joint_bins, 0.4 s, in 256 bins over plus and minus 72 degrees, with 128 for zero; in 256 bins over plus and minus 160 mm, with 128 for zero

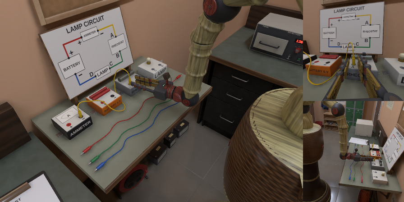R joints 15 48 66 62 155 82 1, 720 -59 80, 98 17 -7, 17 -98 2, 28. Torso joints 379. Base. Camera 112 548 710, 48 -57 -66, -76 -64 0

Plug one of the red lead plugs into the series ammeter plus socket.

135 102 135 147 105 116 83 55 128 128 128 128
